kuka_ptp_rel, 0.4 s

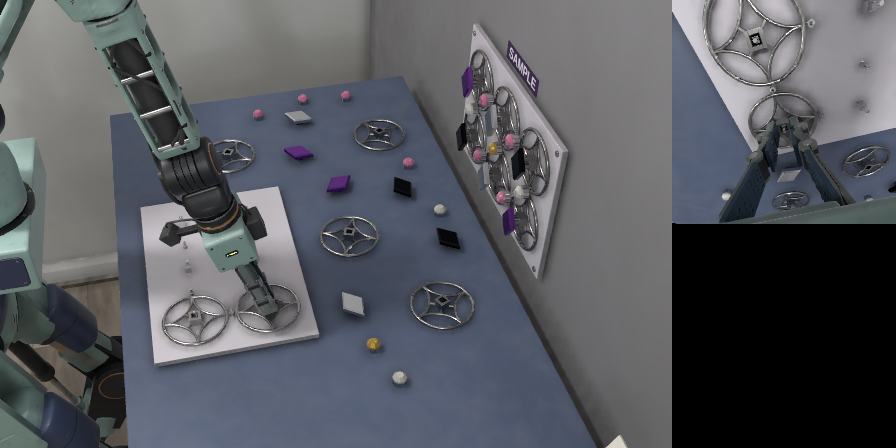R joints 26 28 3 135 73 5 -96, 415 -127 41, 28 0 -96, -1 100 0, 17. Torso joints 381. Base. Camera 339 -1037 1010, 15 73 -67, 98 -22 -1

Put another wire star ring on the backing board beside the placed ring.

PTP_REL {A1 -0.03, A2 0.07, A3 -0.04, A4 -0.05, A5 -0.03, A6 0.01, A7 0.02}
GRIP(27.5)
